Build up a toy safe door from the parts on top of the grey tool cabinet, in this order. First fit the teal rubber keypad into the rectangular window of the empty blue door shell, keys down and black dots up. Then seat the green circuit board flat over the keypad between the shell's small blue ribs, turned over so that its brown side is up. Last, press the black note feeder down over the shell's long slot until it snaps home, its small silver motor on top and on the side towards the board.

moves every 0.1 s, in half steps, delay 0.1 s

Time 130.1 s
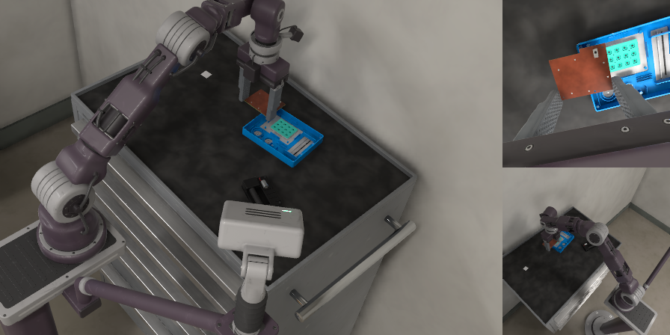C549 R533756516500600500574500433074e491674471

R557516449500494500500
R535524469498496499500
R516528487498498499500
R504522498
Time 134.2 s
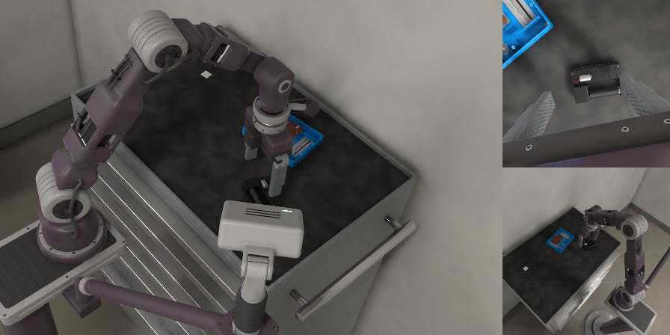C549 R533754466501600501546501411097e484654443

hold
hold
hold
R501526498
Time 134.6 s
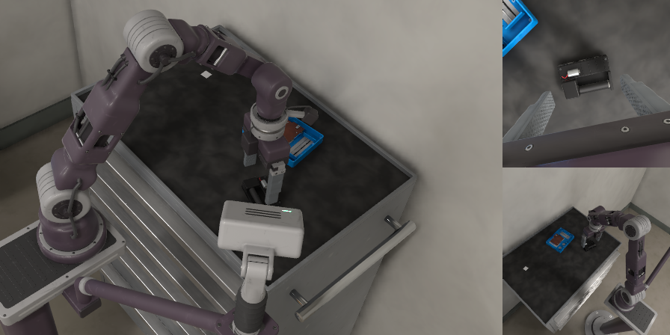C549 R532754461501600500542500409097e483653442

R503548497
R501556498
R502546501
R500528500
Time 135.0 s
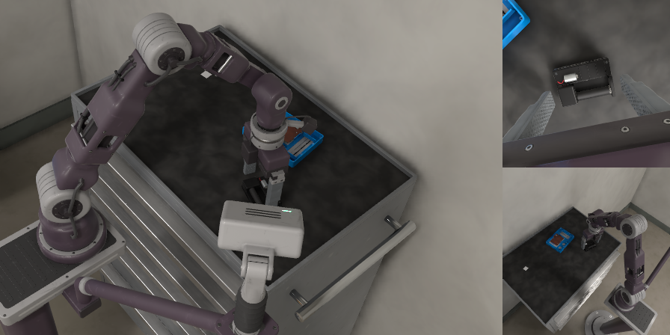C549 R533761461500600500542500409097e486656443

R501512498500500500460
R500500500500500500460
R500500500500500500460
hold
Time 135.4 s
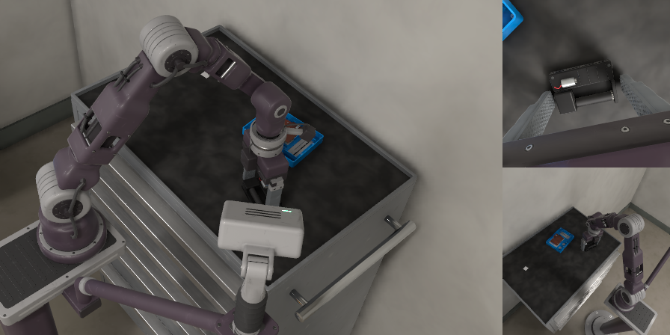C549 R533765461500600500542500409097e488657444

R500500500500500500460
R500500500500500500490
R500494500500500500490
R502466501500500500490
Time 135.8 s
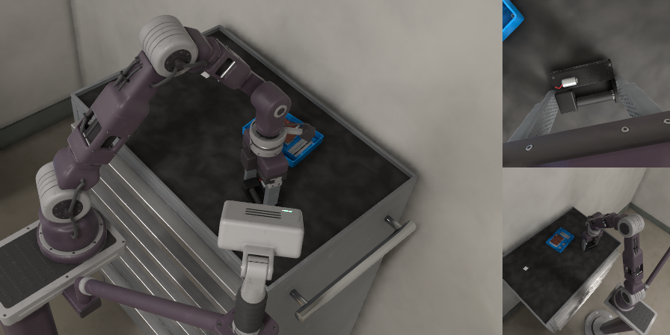C549 R533765461500600500542500409082e488657444

R503438505500494500500
R512436520500472500500
R521452535500446500500
R529476547500428500500
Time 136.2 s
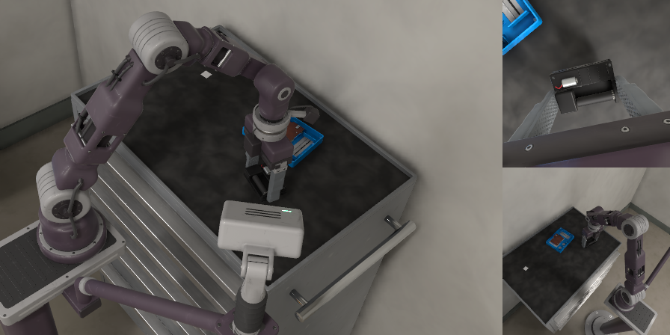C549 R534754463500600500552500415082e485655442

R532492549500424500500
R532500552500422500500
R531500551500422500500
R531500551503424500500
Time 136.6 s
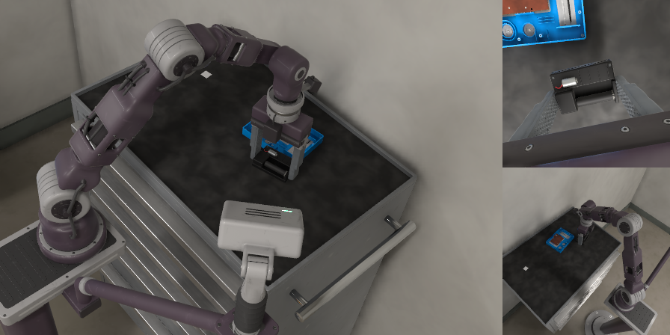C549 R540753473500600499588500452082e490659444

R531500551503424500500e542534506
R534500551501422498500
R532500549501422498500
R531502551501424498500
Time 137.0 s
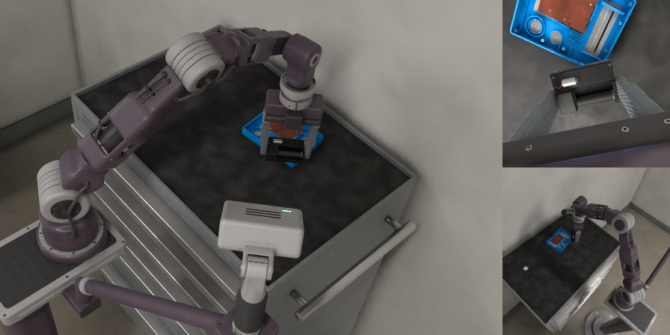C549 R545752482499600500600501497082e498666446

R531502551501424498500
R532500552501424498500
R531500548501426498500
R526508541501436498500
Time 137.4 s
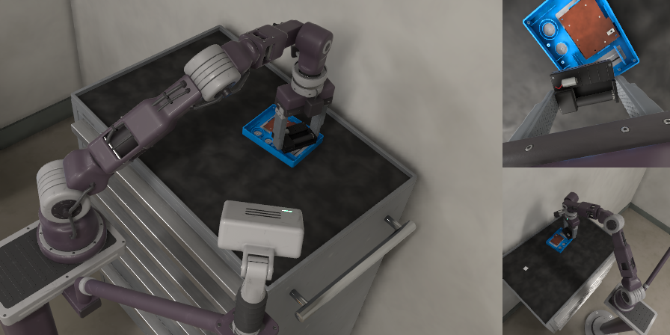C549 R552752493499600500584501554082e505675451

R521516535501448498500
R515526520500470500500
R507530511
R502522501501498498500
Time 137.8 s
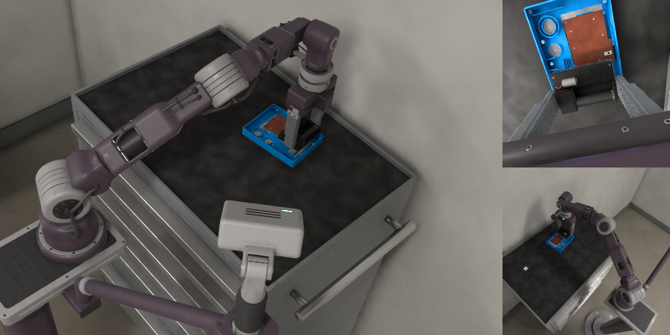C549 R556756499499600500564501577082e509684457

hold
hold
hold
R500504500
R500508500
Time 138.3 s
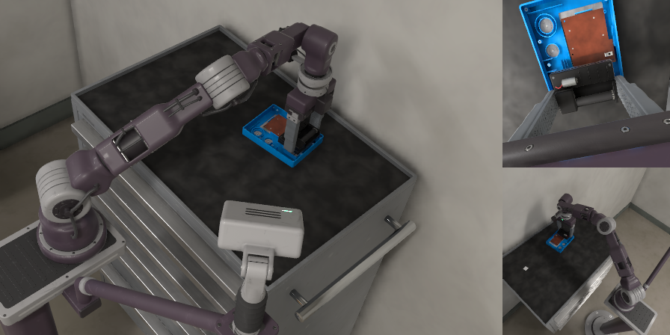C549 R556758499500600501564500577082e510684456

R500512500
R500514500
R500516500
R500514500
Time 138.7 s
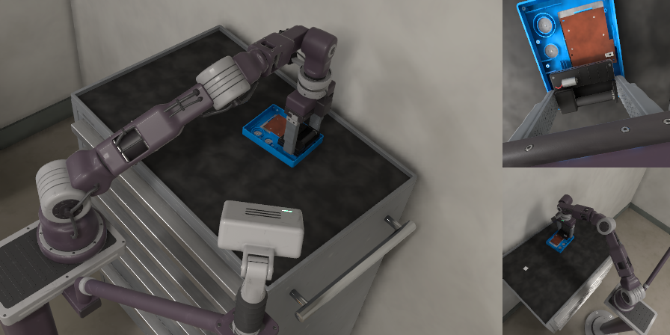C549 R556760499500600500564500577082e510684456

R500512500
R500516500
R500518500
R500520500
hold
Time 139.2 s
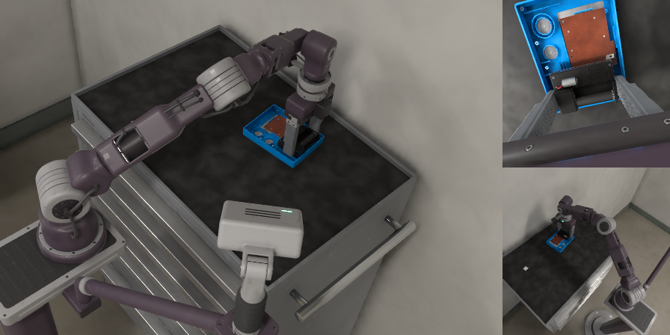C549 R556761498500600501564499577082e510685456

hold
R500512500
R500506500
R500500500
R500496500
R500494500
hold
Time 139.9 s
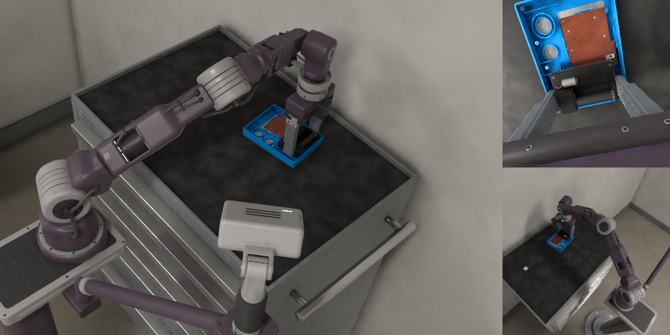C549 R556761498500600500564500577082e510685456

hold
hold
R499502502
R499504502500498500510
R500504500499498502508
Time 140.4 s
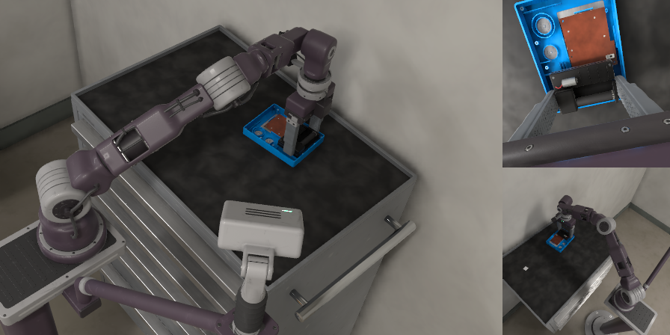C549 R556761499500600500564500577082e510684456

hold
R500500500500500500500
R500494500501500498519
R500464500
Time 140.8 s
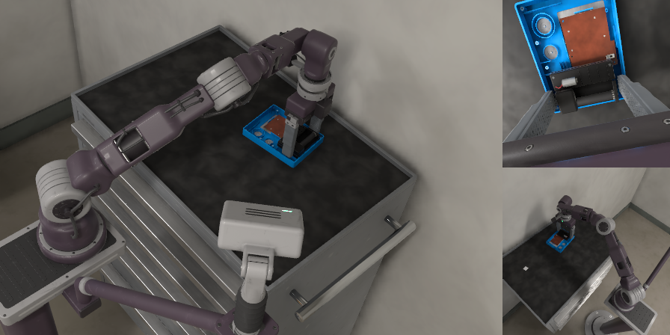C549 R556761499499600500563500577090e510685457

R500432500
R499412502
R500414500
R500430500
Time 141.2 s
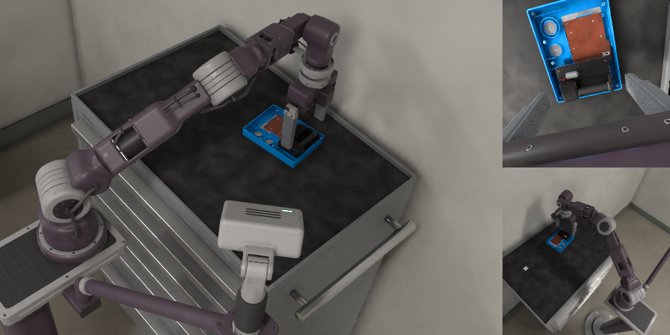C549 R556750499500600501563499577110e508682457

R498448499
R498472499
hold
R500500500
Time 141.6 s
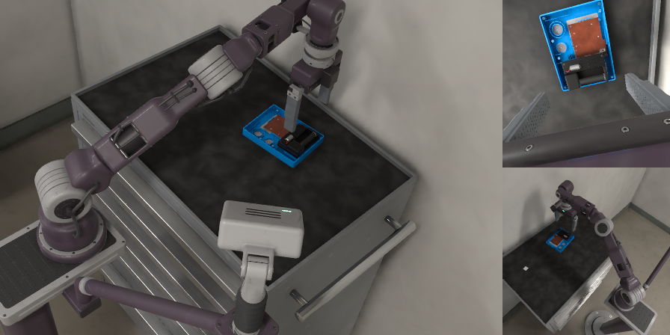C549 R556739499500600501563499577110e506682460

hold
hold
hold
hold
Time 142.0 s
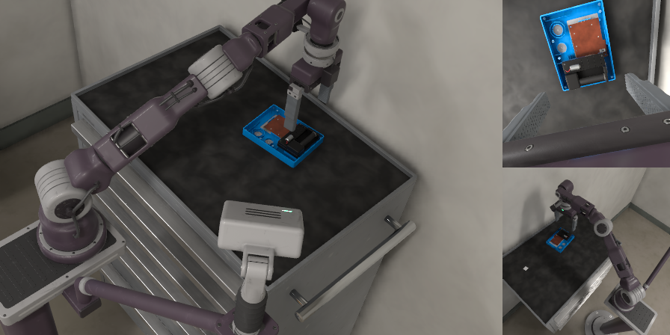C549 R556739499500600500563500577110e506682461

hold
hold
hold
hold
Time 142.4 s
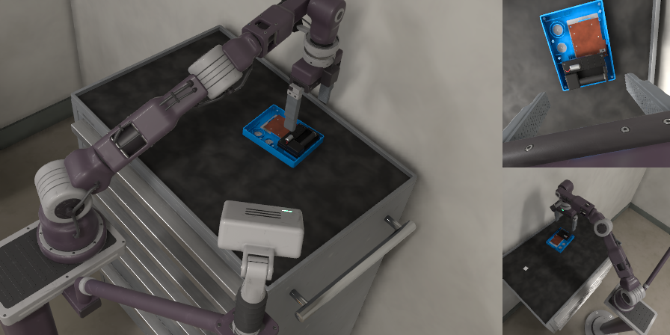C549 R556739499500600500563500577110e506682461

hold
hold
hold
hold
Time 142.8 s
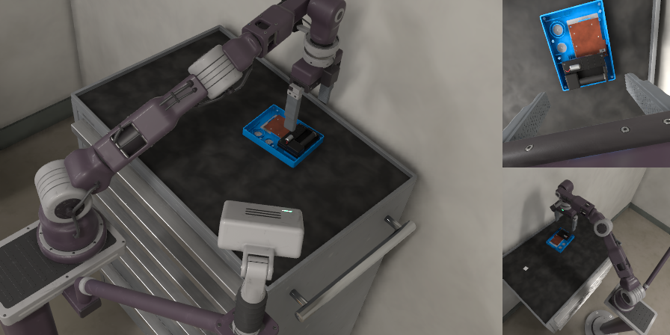C549 R556739499500600500563500577110e506682461

done
